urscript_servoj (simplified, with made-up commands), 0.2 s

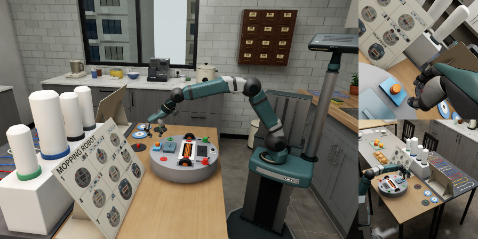R joints 57 25 79 40 0, 421 -528 991, 0 1 -100, 54 -84 -1, 33, tips 15 23 124, 24 71 126, 6 71 125. Torso joints 473. Base. Camera 1246 125 1495, -79 -49 -37, -53 85 2
servoj([0.9953, 0.4294, 1.3860, 0.6930, 0.0066])
rq_move(169)
set_thumb([0.015, 0.023, 0.124])
set_index([0.024, 0.071, 0.126])
set_middle([0.006, 0.071, 0.125])
set_torso([0.473])
set_base([0.000, 0.000, 0.0000])

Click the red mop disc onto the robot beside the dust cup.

servoj([1.0473, 0.5754, 1.1916, 0.7293, -0.0007])
set_index([0.024, 0.070, 0.125])
set_middle([0.006, 0.070, 0.125])
set_base([0.000, 0.000, 0.0002])
